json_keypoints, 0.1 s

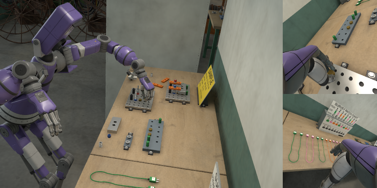R 375 -406 318, 0 1 -100, 92 -38 0, 96, tips 15 -12 123, 21 106 124, 4 106 125, -13 107 122. L 542 361 72, 0 0 -100, -89 45 0, 11, tips 14 -32 124, 24 -57 126, 6 -60 125, -11 -43 56. Base. Camera 939 -1139 954, -24 84 -48, 95 31 7
{"right": {"points": [374.8, -407.0, 438.2, 321.4, -384.3, 318.2, 428.6, -428.6, 318.2], "thumb": [15.0, -12.1, 123.1], "index": [21.1, 105.7, 124.2], "middle": [4.0, 106.3, 125.3], "ring": [-12.5, 106.7, 121.6]}, "left": {"points": [541.7, 361.6, 192.3, 527.8, 368.1, 72.3, 555.6, 354.2, 72.4], "thumb": [14.1, -32.1, 124.0], "index": [23.8, -56.7, 125.9], "middle": [6.1, -59.7, 125.0], "ring": [-10.7, -42.8, 55.9]}, "base": [0.0, 0.0, 0.000]}

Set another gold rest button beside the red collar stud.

{"right": {"points": [374.7, -406.8, 438.4, 321.4, -384.1, 318.4, 428.5, -428.5, 318.4]}, "left": {"points": [519.0, 406.9, 193.7, 510.5, 412.5, 73.7, 526.7, 400.9, 73.7], "thumb": [16.8, -48.2, 118.8], "index": [22.2, -47.6, 122.5], "middle": [5.8, -52.3, 121.7], "ring": [-10.8, -42.9, 55.9]}}
